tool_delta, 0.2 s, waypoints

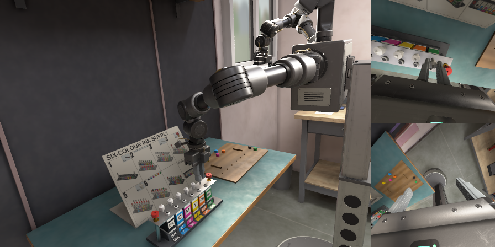R 481 175 1513, 0 100 0, 89 0 46, 110. L 10 475 835, 0 100 0, 67 -1 74, 17. Base. Camera 606, -3 28 96, 100 10 0

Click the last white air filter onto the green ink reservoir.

R500500500 L500500510500500500491 B500500500
